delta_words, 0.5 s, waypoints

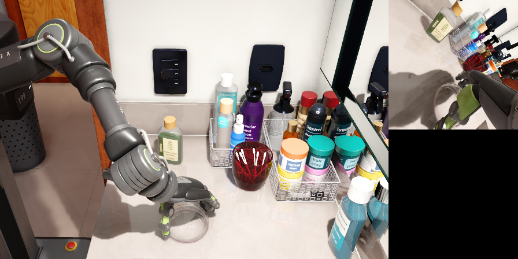R -7 611 553, 12 99 -12, 67 0 74, 83, tips 16 -10 109, 25 109 105, 6 91 114, -11 97 112, -29 96 92. Camera 630, 1 58 82, 100 -1 0

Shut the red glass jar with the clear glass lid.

R left 1 tipaway 0 close 15t500517503i500489504m500492500r500500500l501497502
